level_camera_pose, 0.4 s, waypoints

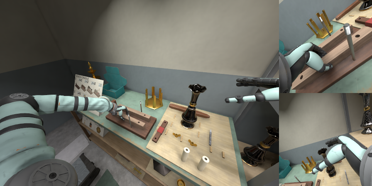R 245 149 212, -56 37 74, 76 -12 64, 81, tips 13 -10 103, 18 89 104, 3 90 105. L -143 484 459, 18 98 -12, -54 -1 -84, 23, tips 12 -22 104, 17 -57 105, 3 -57 105. Base. Head 33 24. Camera 1352, -5 54 84, 100 9 0
R561537303444537574576488564081t500500500i500500500m500500500 L464621365518598488446499416023t500500500i500500500m500500500 B500500500 E500500

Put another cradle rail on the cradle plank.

R561537303443537574576488564081 L464623365518598488446499416009t500499500i500500501m500501500
